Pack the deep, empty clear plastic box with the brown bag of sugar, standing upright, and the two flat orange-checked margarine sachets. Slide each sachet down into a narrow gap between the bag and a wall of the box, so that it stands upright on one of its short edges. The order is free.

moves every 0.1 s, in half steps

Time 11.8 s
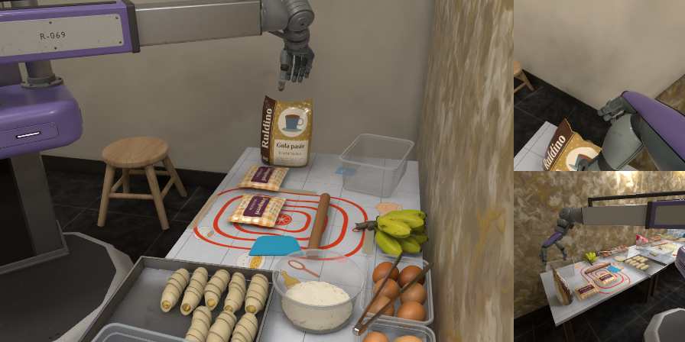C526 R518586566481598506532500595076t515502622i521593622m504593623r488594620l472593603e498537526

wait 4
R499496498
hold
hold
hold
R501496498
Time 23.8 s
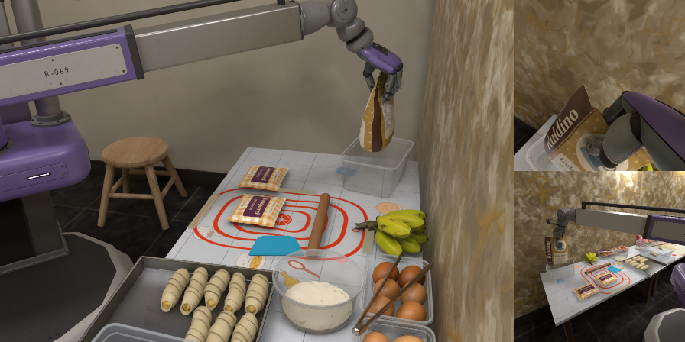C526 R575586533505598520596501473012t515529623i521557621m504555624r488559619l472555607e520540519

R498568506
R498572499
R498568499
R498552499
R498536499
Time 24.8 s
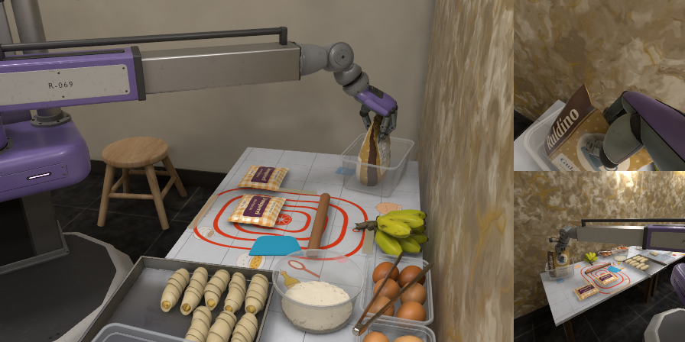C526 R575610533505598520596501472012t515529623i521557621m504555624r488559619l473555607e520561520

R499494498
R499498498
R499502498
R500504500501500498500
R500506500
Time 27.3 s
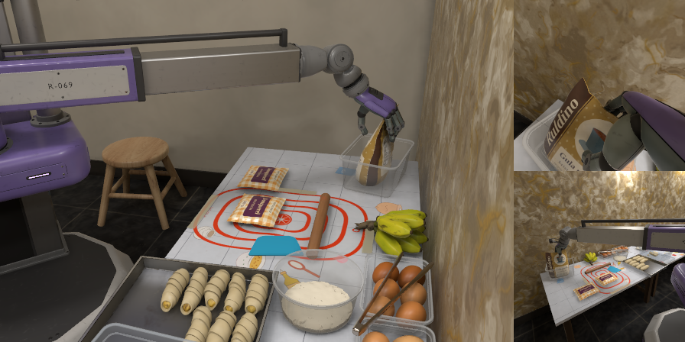C526 R575611533506598520596500472055t515513622i521585622m504582623r487582620l473583606e520562520

Rt500501500i500496500
hold
hold
hold
hold
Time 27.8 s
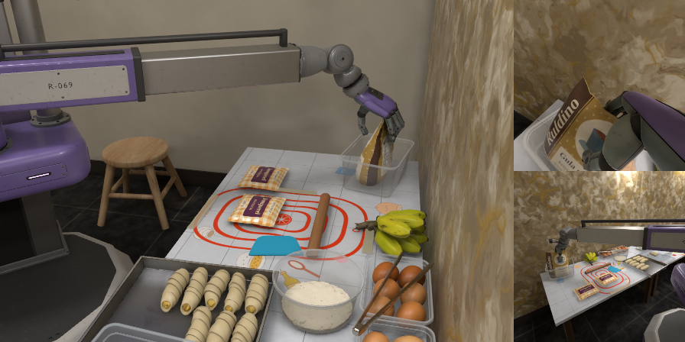C526 R575611533506598520596500472053t515514622i521581622m504581623r487582620l472583606e520562520

R499476498t500497500i500504500m500503500r500503500l500503499
R499452498t500493500i500507500m500507500r500507500l500506498
R501430496t500490500i500509500m500510500r500510500l500509497
R504422495t500491500i500508500m500508500
R503412490t500495500r500505499
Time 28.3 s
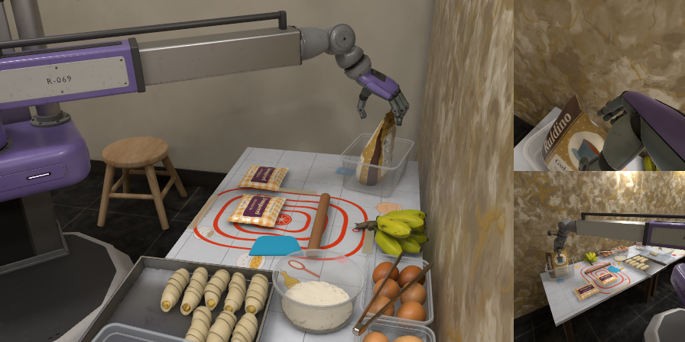C526 R575598533506598520596500472073t515504622i521591622m504591623r487592620l472592603e520552520

R499414489
R498440491
R499474496
hold
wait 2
Rt500498500i500502500m500501500r500499500
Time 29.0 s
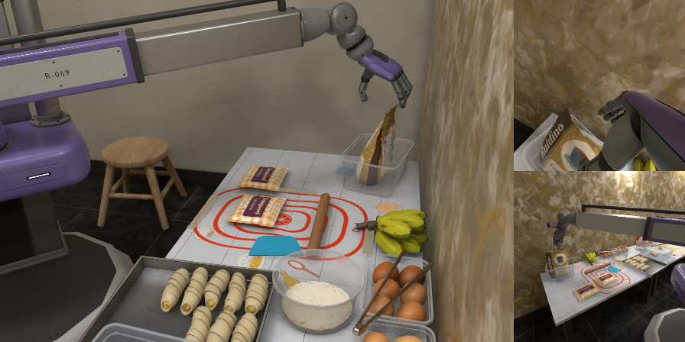C526 R575588531506598520596500472075t515503622i521593622m504592623r487593619l472592603e520542519

Rt500495501i501505499m500504501r500486500l500494502
Rt500491500i502509497m501509500r501463491l502477503
Rt500490500i502509497m502511500r503449474l506453491
Rt500492499m502509499r504455465l509450472
Ri501503499m501505500l507465469
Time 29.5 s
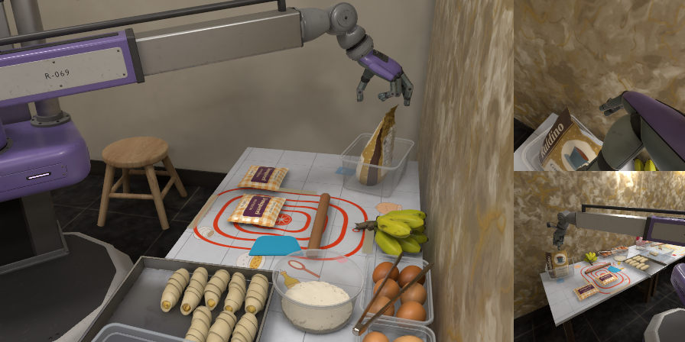C526 R575589531506598520596500472093t515491622i523603619m506604623r490537591l479540589e520542519

Rt500498500l504487477
Rr500498495l502496489
R492498500500496500500t500503500i500498500m500498500r500498494l502498494
R462498502496476499500t500507500i500495502m500495500
R426500504494454500500t500510500i500493502m500491500r500499496
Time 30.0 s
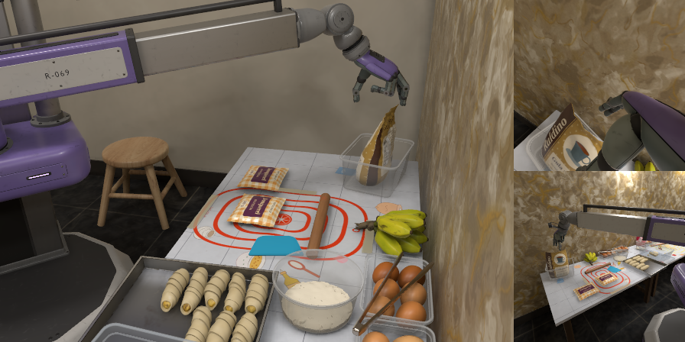C526 R571589532504598519598499481091t515495622i524600620m506602623r491531580l482532571e518542518

R401504505491440502500t500511500i500491503m500490500
R390510506491434502500t500511500i500492502m500489500
R388512507491432502500t500511500i500492502m500489500
R388512507492430500500t500510500i500491501m500489500
R388512507492430500500t500508500i500490501m500489500
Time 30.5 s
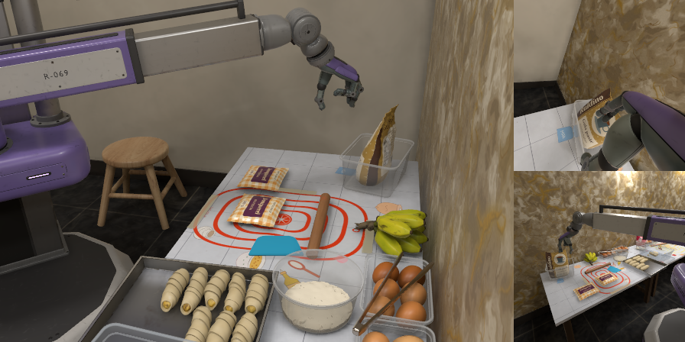C526 R544592533496599510593500536060t515511622i524587623m506585623r491531579l482532570e499544509

R390516508492432498500t500506500i500489500m500490500
R396526507494438498500t500504500i500491500m500495500
R407536506494444498500t500505500i500499500m500496500
R419550506496452499500i500499500
R432560505496458499500t499500500i500498500
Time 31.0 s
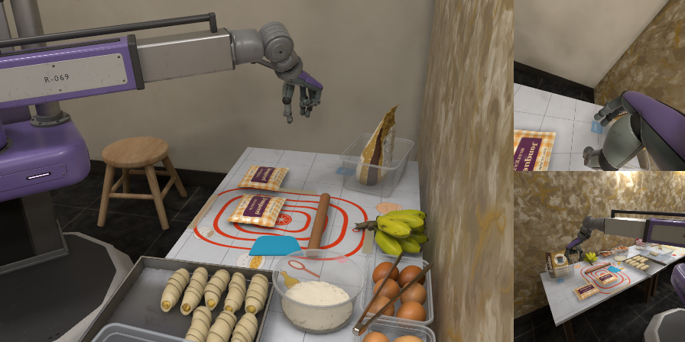C526 R521600535496600503566501575044t515518622i524578623m506576623r491531579l482532570e484550504

R439568503496462499500t499500500i500500499
R439568503497462497500t500497500i500498500
R439570503499462498500t501504499i500497500m500497499r500500498l500500499
R439570503499464498500t500501500i500499500m500500499r500500499l500501500
R441568502499466498500t500502500m500501500
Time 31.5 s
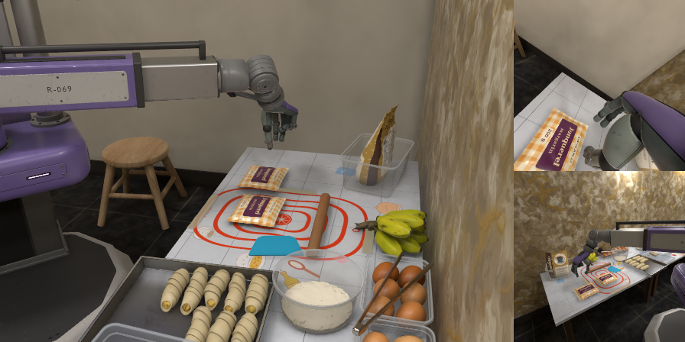C526 R507618536499600499540501592041t515519622i524575623m506575622r491531578l482532570e476564503

R443564502499466498500i500501500
R464540502498478499500l500500501
R485514502
R498500499500498500500
hold
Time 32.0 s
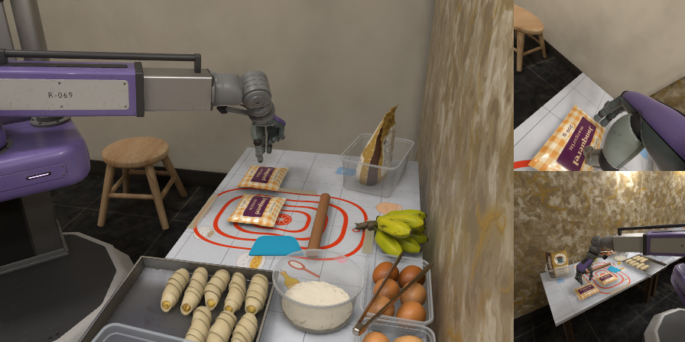C526 R501625536500600498527502596042t515519622i524576623m506576623r491531578l482532570e472572503

hold
hold
R498522501500502500500
R497544503
R499554502
R500546500
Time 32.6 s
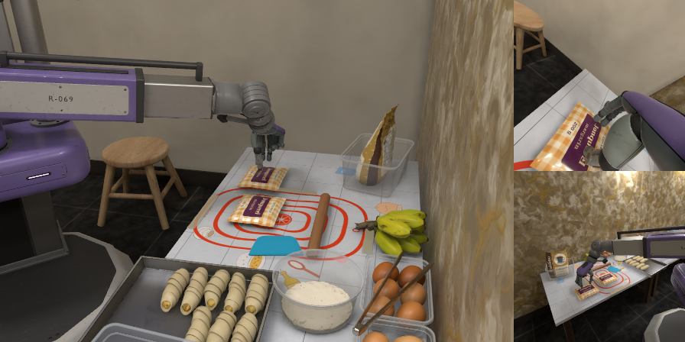C526 R501632536500600498528502596042t515519622i524576623m506577623r491531578l482532570e472577503

R500534500
R498524499
R498512499
hold
hold
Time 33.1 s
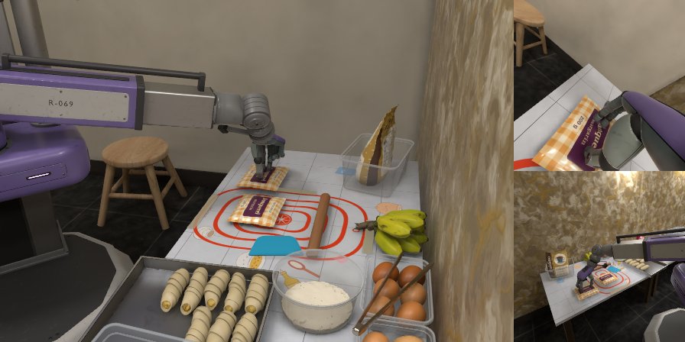C526 R501638536500600498528502596042t515519622i524577623m506575623r491531578l482532570e472582503

R500500500
hold
R498500499499498502500
R494502498499486502500
R492502500500472500500i499499500
